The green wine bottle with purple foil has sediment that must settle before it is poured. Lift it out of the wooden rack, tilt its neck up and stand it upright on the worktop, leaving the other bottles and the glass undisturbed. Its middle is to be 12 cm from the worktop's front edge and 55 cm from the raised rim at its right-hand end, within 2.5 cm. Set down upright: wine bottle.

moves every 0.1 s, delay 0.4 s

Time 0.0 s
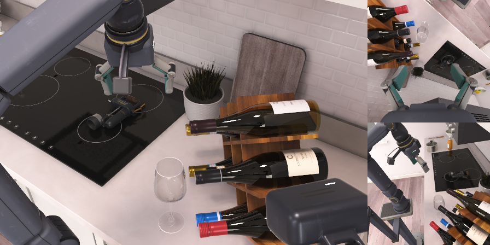C540 R478601390503596527400503501096e423584339

hold
R500501500499499499500
R501502500498497498497
R503505499495493496500
R504508499492490494496
R505510499488485491500
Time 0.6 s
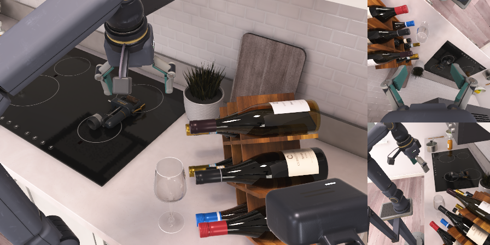C540 R478601390503596526400503501096e423584339

R507513499485480489494
R509515498482477488500
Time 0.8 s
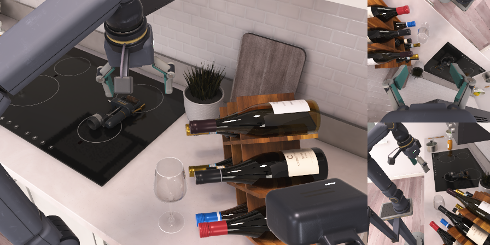C540 R479602390505597524400505497093e423584339

R510516498479476487493
R511516499478475487500
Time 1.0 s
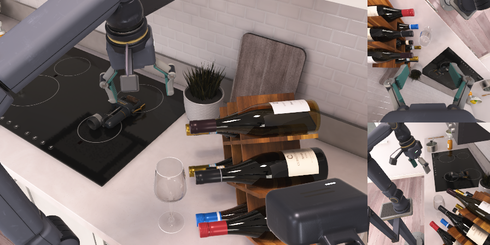C540 R480604390508598518401510488089e424583339

R511516499477475489494
R510516500476475490500
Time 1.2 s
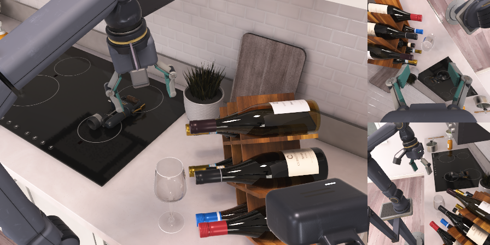C540 R482607390514599507406516470084e424583339

R510515500476476491494
R511515500475476491500
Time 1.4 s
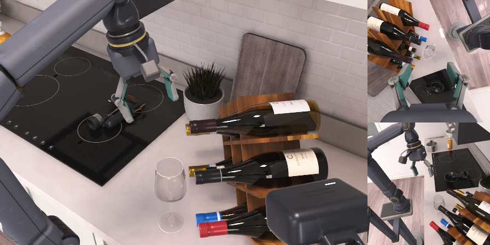C540 R484611389524597494415518450080e425583340

R511515501475476492494
R510514502474477493500
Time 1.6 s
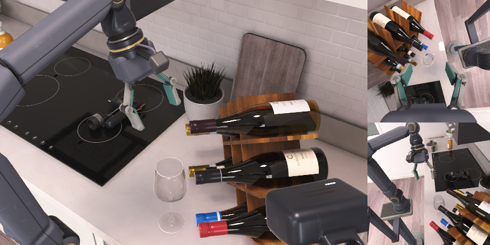C540 R486614389534592482428513432075e426583340

R510514502473478494495
R510514503472479494500
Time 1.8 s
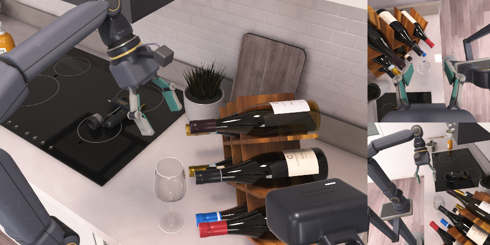C540 R489618389544586473443503418071e426583341

R510513504472480494500
R511513505471480494500
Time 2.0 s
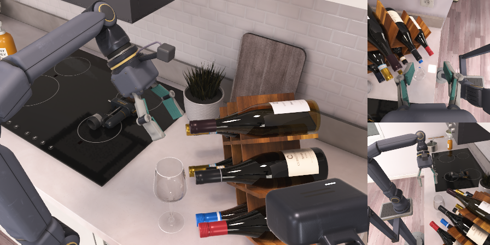C540 R491621389555576466459488409066e427583342

R511513506470480495500
R510512507471481495500
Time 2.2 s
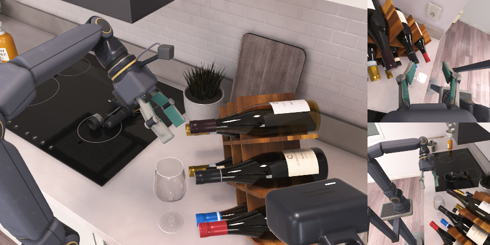C540 R493624390564566460474470408063e428582343

R510512508471482495500
R510512510471483494500
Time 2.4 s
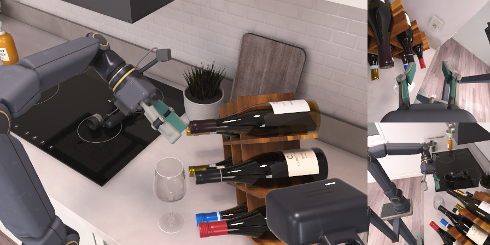C540 R496627391573553458486451414063e429582345

R510511511473484494500
R509509511477486495500
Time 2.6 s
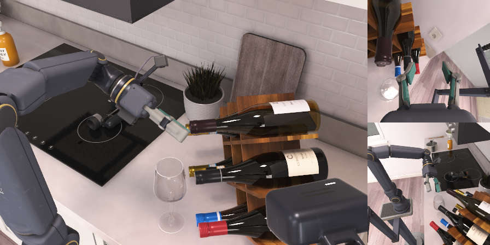C540 R498630392581540458496432426063e431582348

R508508510482489496500
R506506508487492497500
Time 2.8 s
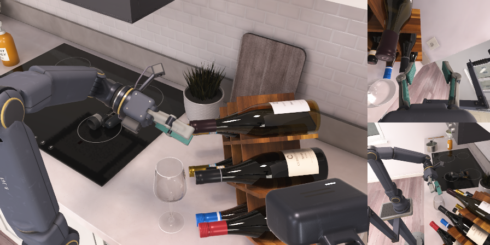C540 R501632394588528462502418443063e433582351

R504503505492495499500
R502501503496498500500
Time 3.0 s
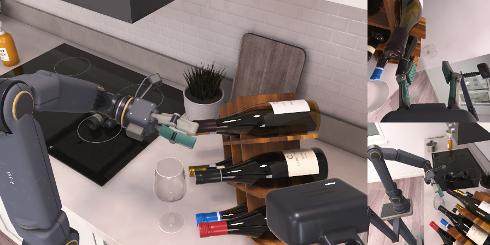C540 R503635397593517468504408462063e435582355

R501501501
hold
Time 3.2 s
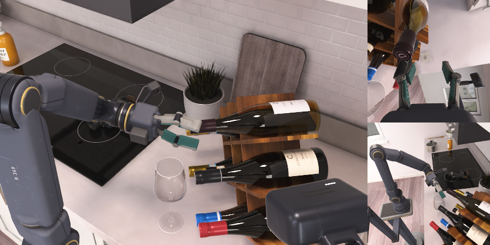C540 R505636399596510474503404474063e436582358

R500500500500500500500
hold
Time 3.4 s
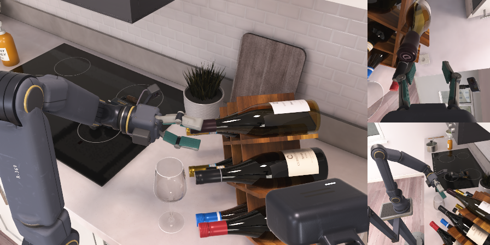C540 R505637400597509476504402479063e437582359

R500500500499499499500
R501501501498499499500
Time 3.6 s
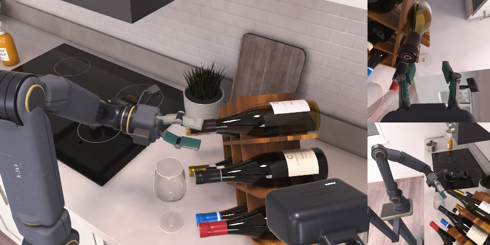C540 R505637400597509476504402480063e437582359

R502503503496498499500
R503504505493496498500
R505506508491494498500
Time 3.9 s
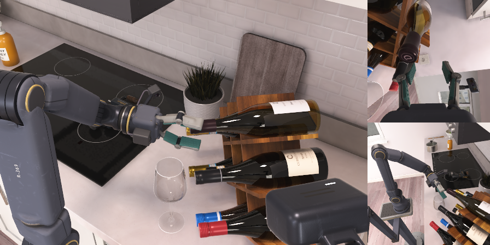C540 R505637400597508477503402480063e437582359

R507508512490493497500
R509508514491494497500
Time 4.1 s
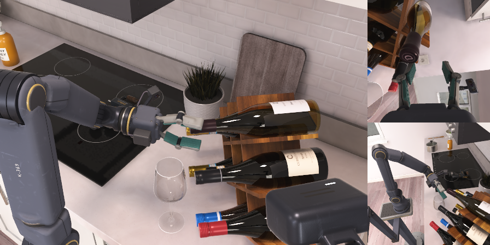C540 R506637400597507477503402482063e438582360

R510507515494495498500
R510505515497497499500
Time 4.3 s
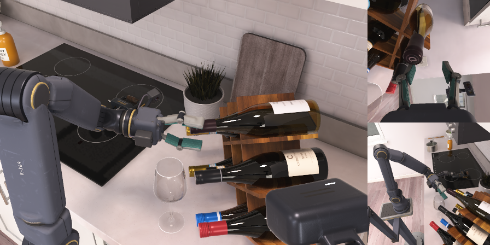C540 R506638402598504481502401488063e439582361

R508503513499498500490
R507502511
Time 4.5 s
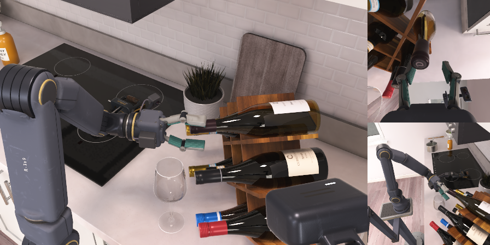C540 R508640405599501486500400496063e440583364

R506502508501499500500
R504501505
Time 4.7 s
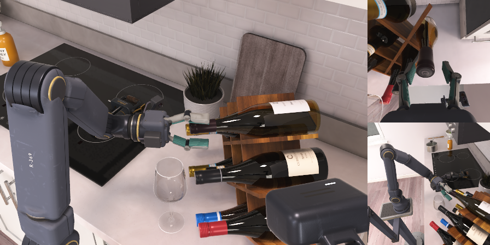C540 R511642408599499489499400500063e443584368

hold
hold
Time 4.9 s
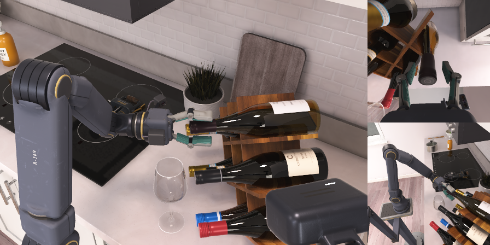C540 R512642411599499490499400500063e444585370

R500499500500500500460
R500500500500500500460
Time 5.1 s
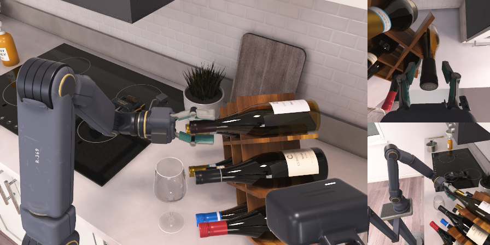C540 R514643412600499490499400500059e445585372

R500500500500500500460
R500500500500500500460
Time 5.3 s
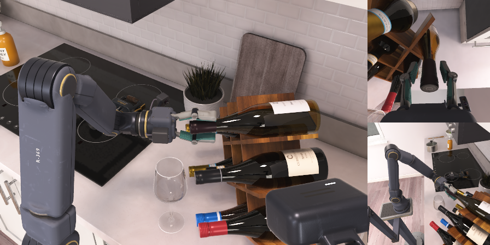C540 R514643412600499490499400500053e446585372

R500500500500500500466
hold
